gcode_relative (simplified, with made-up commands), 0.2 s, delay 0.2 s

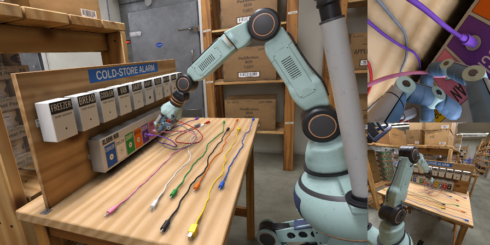R 595 -8 66, 58 1 -82, 82 2 58, 14, tips 0 27 99, 9 2 141, -9 1 141. Base. Camera 103 909 371, 37 -89 -26, -93 -36 -8

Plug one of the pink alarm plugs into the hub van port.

G91 G1 X18.0 Y1.0 Z2.9 A0.0 B0.0 C0.0 S14.3
M100 (index) 1.2 1.6 1.2
M100 (middle) -2.2 -0.2 1.4
